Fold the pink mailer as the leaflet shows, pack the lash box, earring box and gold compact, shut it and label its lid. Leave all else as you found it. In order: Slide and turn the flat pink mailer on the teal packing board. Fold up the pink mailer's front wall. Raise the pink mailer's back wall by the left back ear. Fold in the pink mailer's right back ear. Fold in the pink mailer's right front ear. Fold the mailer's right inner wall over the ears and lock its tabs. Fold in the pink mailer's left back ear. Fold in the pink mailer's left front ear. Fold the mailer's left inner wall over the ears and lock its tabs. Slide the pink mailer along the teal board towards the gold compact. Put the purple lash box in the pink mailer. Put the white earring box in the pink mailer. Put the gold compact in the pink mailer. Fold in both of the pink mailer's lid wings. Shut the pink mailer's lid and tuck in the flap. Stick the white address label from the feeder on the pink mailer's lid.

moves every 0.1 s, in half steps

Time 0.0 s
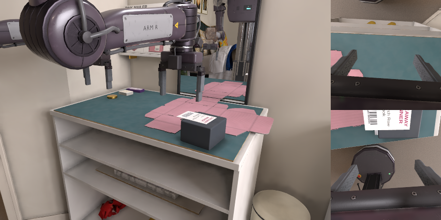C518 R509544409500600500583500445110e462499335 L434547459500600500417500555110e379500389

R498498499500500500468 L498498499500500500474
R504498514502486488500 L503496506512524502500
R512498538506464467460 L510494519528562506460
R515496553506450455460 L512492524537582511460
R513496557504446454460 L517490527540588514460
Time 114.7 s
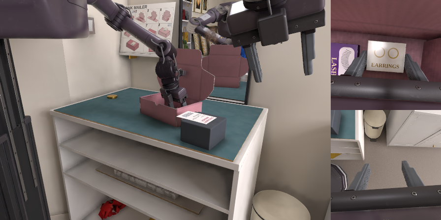C518 R546515343545582535585474454060e469461261 L514581481528592528569500428069e445482511

L500498500
hold
hold
hold
L498484499
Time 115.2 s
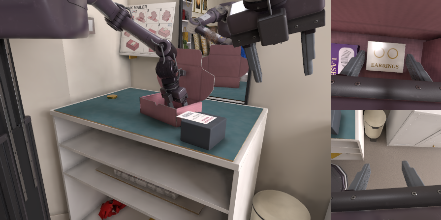C518 R546515343545582535585474454060e469461261 L514581481528592528569501428079e445482510

L498456499
L496432500501500498500
L490420502503500495500
L478420502505500491500
L464426504505500491500
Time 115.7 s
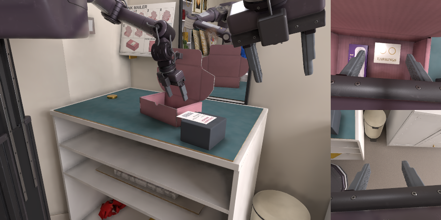C518 R546515343545582535585474454060e468461261 L511562482533590530569499428079e441475514

L450438505502500492500
L435452507
L444470504501500498500
L474488502
L495498502
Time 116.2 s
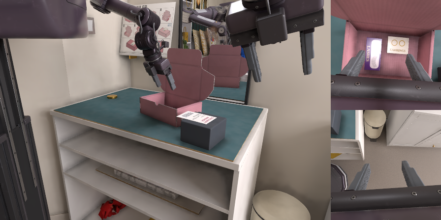C518 R546515343545582535585473454060e469461261 L499553483536588530569497428079e429464517

hold
hold
hold
B500500501
B500498507
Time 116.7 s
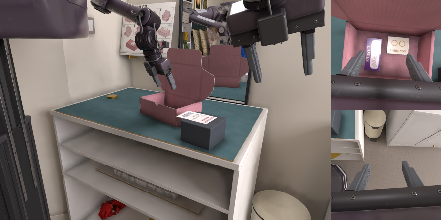C518 R546515343545582535585474454060e469461261 L499553483535589530569497428079e429464517

B501496518
B502493530
B503490542
B503487553
B504486561
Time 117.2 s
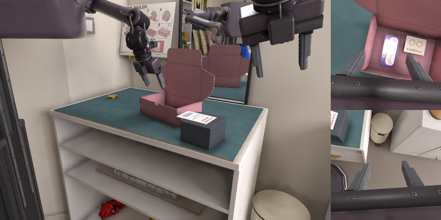C518 R553515359539582541591474468060e486461265 L485553490530589535580497440079e414464513

B504485567
B505484571
B505483574
B505483573
B505483571
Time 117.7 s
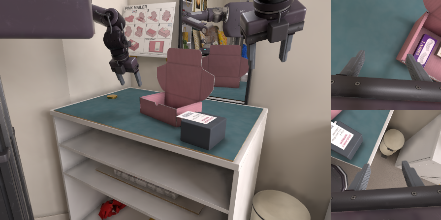C518 R559515389526582551596474494060e520461280 L458553496519589542593497464079e382464499

B505484566
B504486560
B503489551
B502491541
B502493530
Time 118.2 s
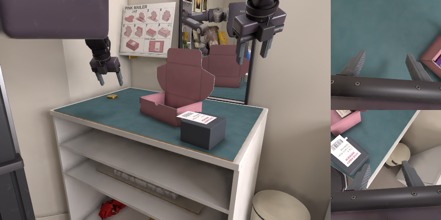C518 R558515410516582554596474512060e544461298 L438553496511589545598497482079e362464482

B501496518
hold
hold
hold
hold
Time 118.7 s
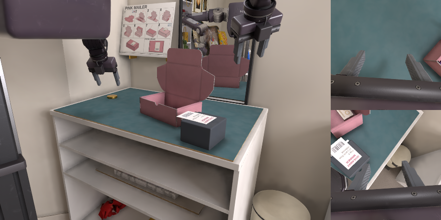C518 R558515414514582555595474515060e546461301 L435553496509589546599497485079e359464479

hold
L494502545492508502500
L490504592486518504500
L486502612485522503500
L486502612483522502500
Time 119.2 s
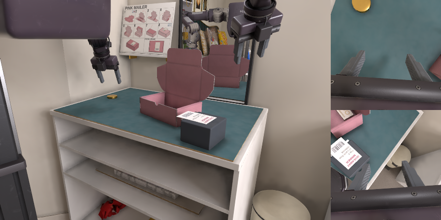C518 R558515414514582555595474515060e546461301 L433554515512593535596498473079e356460478

L488504609482520504500
L489502605484520505500
L488502604484522505500
L483508604486522504500
L478524597491520504500
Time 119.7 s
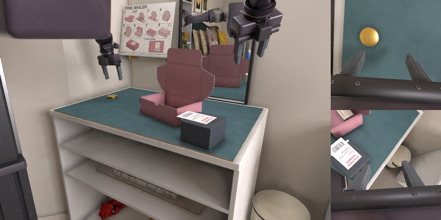C518 R558515414514582555595474515060e546461301 L430556545513598517589496454079e366468483

L470546582496516503500
L464572542509510500500
L461584504519504499500
L470556489516500499500
hold
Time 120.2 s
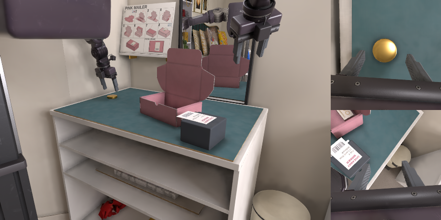C518 R557515414514582555595473515060e546460301 L422573553515596523586499448079e369474484

hold
hold
hold
hold
L497518501
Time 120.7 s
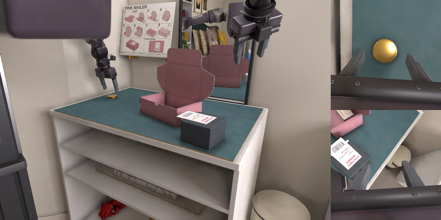C518 R558515414514582555595474515060e546461301 L422573553514596524586500449079e369474484

L499538506
L502546505
L503542504
L500526500
L499506497
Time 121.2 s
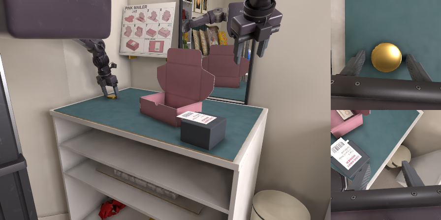C518 R558515414514582555595474515060e546461301 L423584555514596524586500449079e374480485

hold
L499496497500500500497
hold
hold
hold
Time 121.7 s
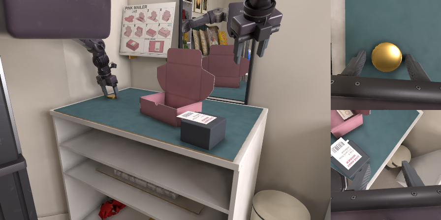C518 R558515414514582555595474515060e546461301 L423583555514596523586500448076e375480485

L499496497500500500497
hold
L499498497500500500497
hold
L499498497500500500497
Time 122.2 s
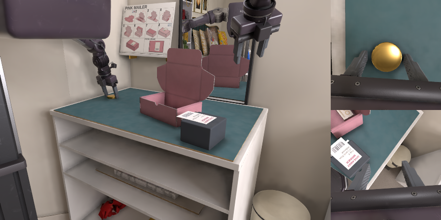C518 R557515414514582555595474515060e546461301 L422583555514596523586500448067e375480485

hold
L499498497502500501497
hold
L499498497500500500497
hold
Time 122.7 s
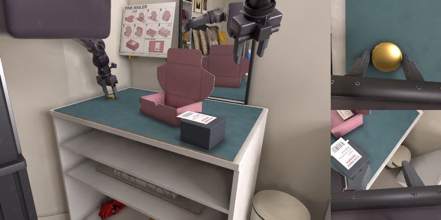C518 R557515414514582555595474515060e546461301 L422583555514596524586500448061e375480485

L501496498500500500497
hold
L499498497500500500497
hold
L499498497500500500497
hold
L499492497500500500497
L500462496
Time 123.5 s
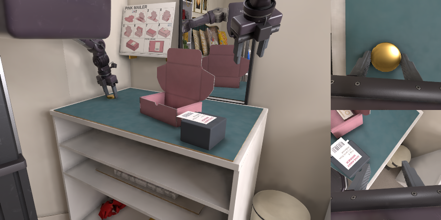C518 R557515414514582555595474515060e546461301 L423583555514596523586500448056e375479485

L504426497496500500500
L511412501491500500500
L520414504487500502500
L525418509485500503500
L527424510483500502500
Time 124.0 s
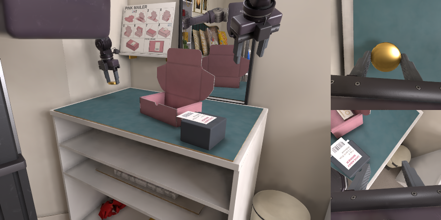C518 R557515414514582555595473515060e546461301 L426561556513598515586497449056e376473487

L516452504
hold
hold
L497498496500500500500
hold
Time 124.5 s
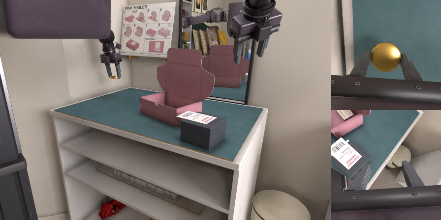C518 R557515414514582555595473515060e546460301 L428556557512599510586495449056e380472489

L501498498
L506498492
L531496458504504497500
L557494422507506495500e459488487
L568494402508508493500e460490486
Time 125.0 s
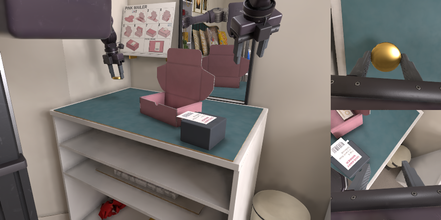C518 R557515414514582555595474515060e546461301 L435555548514598512584495446056e375471487

L571494400508508493500e474498489
L572496402508508493500
L573498405508508493500
L571496404506508492500
L571496404506510492500
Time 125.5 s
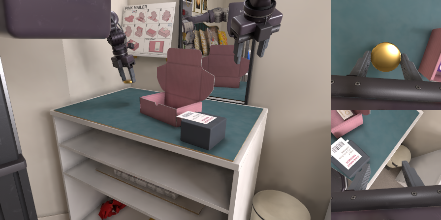C518 R558515414514582555595474515060e546460301 L455555521522596519580494440056e371471485

L571496404508510493500
L570496401508508493500
L569496403508508493500
L570496406506508492500
L570496406506508492500e566534508
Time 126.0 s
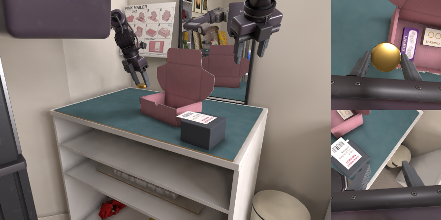C518 R558515413514582555595474515060e546460301 L475554495530592524574493433056e380479487

L570496406507508495500e575536508
L574502408506508497500e589542502
L576516416505508498500
L575542440500506504500
L568568461493502514500
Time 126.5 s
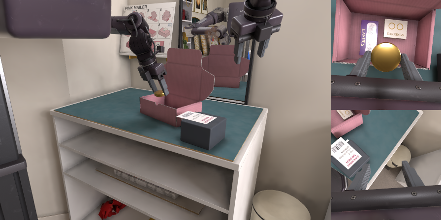C518 R558515413514582555595474515060e546460301 L496558472533591526569495428056e405491486

L544594480490502519500
L519602494489502521500
L502574501493500514500
L496536500
L496520500
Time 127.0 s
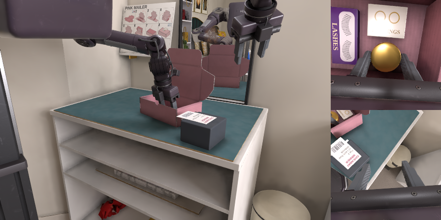C518 R558515413514582555595474515060e546460301 L503580470519596519569500427056e419498480

L497518501
L497512501
hold
hold
hold
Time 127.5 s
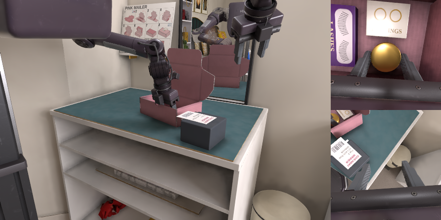C518 R558515413514582555595474515060e546460301 L503582470520596519569500427056e419498480

hold
hold
hold
L496498500
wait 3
R475510539496492498503 L498498499500500500511
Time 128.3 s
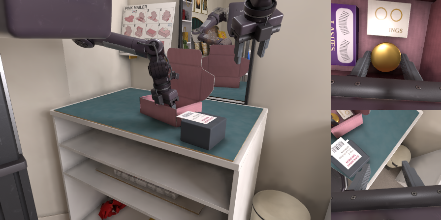C518 R558515413514582555595474515060e546460301 L503582470520596519569500427056e418498480

R456524579495484497505 L498494499
R449530595493482496500 L498470504
R449530593493482496508 L496442503502500496500
R449528588493482496500 L488412501507500488500
R448526586495482497500e508510613 L474394502511500479500
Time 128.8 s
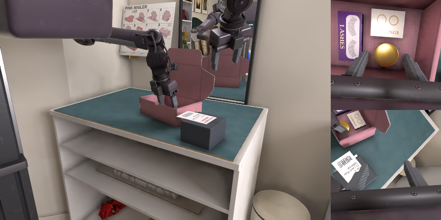C518 R546524438507586551591473533068e555467329 L502570470524595521569499427067e415495483

R449526588495482497500 L447402510512504477500
R459526589495484497504 L427420522513512480500
R488528591495488497500 L434434549515536485500
R513528582496490498500 L453446572518560491503
R516518547 L472450583519570494500
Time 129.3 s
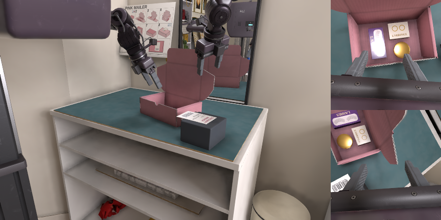C518 R539532463502588547584473547072e552469357 L487549481545586523547499412067e384480488

L485452580519574494500
L487454577521574495500
R502496492 L486454578522574493500
L485456580521574495500
L490462583521570495500
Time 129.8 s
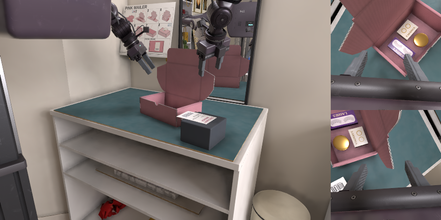C518 R540532464502588548584473547072e552469358 L483536504559581502479517404070e370468485

L511478585516558495500
L530492579511544497500
L526498545507524499500
hold
L497496496
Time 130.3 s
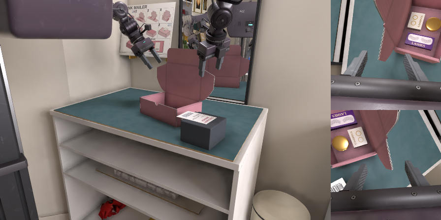C518 R541533465502588547584473547072e552469358 L487534521559580489449526418070e381470490

hold
hold
hold
R504502500 L504500497
L505500496
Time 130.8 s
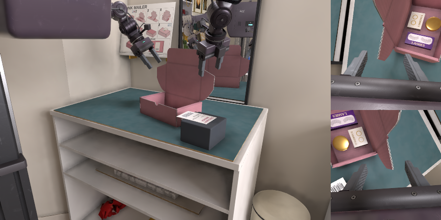C518 R541533464502588547584473547072e552469358 L487534521559580489449527418070e381470490

hold
R499498497
hold
R499498497
R499508497 L499508497
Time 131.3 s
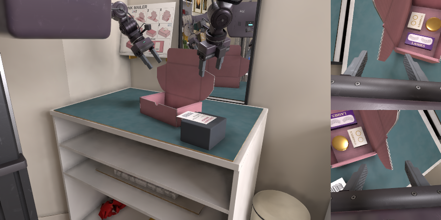C518 R541533465502588547584473547072e552469358 L487534520559580489449527418070e381470490

R499532497 L499530497
R497550496 L501548498
R497554496 L501554498
R497542494500500500474 L497544494500500500476
R487522486 L489522487
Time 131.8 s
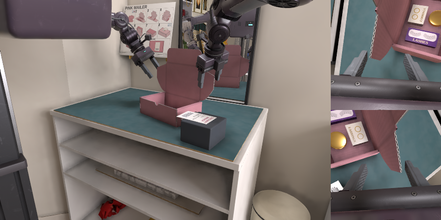C518 R540545464501588547584474547072e551475358 L487546520559580489449526418070e383474489

R483506482501500498460e502500492 L483504482500500500460
R482500479501500498460 L482498479500500500460
R484500483500500500460 L487498482500500500460
R491502491499500502460 L494500490500500500460
R499500497500500500463 L500500496500502500460
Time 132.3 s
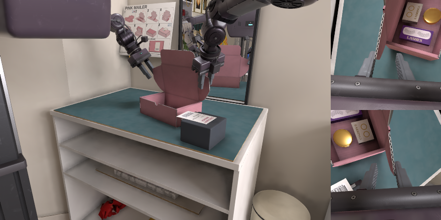C518 R536546461502588547584473547031e551475355 L483547517559580489449526418031e378473488

R501500498 L502500496500502500469
hold
hold
L497498496
hold
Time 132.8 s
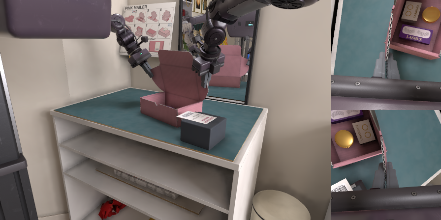C518 R536546461502588547584473547002e551475355 L483547517559580488448526418002e379473488

R497500496504512502500 L497500494499488497500
R488502493508534506500 L494502486494466494500
R478502491510550510500 L490504476491450491500
R473502490512554511500 L490504472491446491500
R474504493512554511500 L494504472490446490500
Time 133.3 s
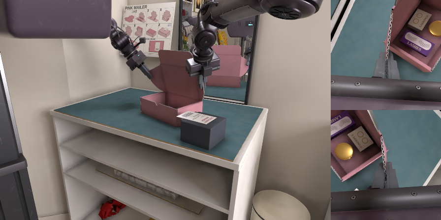C518 R533547460513585551596477515002e550480353 L482548513565576504479523405002e369472484

R474506498510552510500e487524520 L498506474490446490500
R475506500510552512500e483526527 L502504474490446490500
R476504503511552513500e475530534 L504504475490446490500
R475504505512554511500e472532540 L507502474490446490500
R474502507512554511500 L509500475490446490500e520520506
